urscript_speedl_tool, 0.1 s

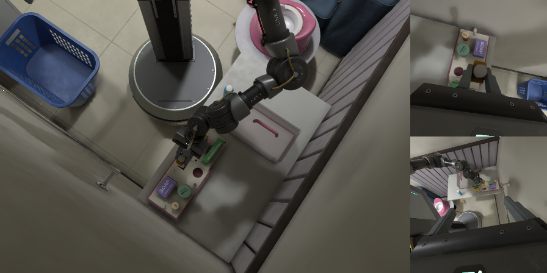R -419 739 387, 61 71 -36, -51 0 -86, 110. L -68 1266 141, -33 81 -48, -82 0 57, 27. Base. Camera 1445, 1 99 17, 100 -1 0

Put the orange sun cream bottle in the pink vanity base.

speedl(in_tool([0.000, 0.000, 0.000, 0.00, 0.00, 0.00]), a=5) # right
rq_move(0) # right
speedl(in_tool([-0.054, 0.001, 0.073, -0.05, 0.05, -0.05]), a=5) # left
rq_move(255) # left
set_base([0.000, 0.000, 0.00])
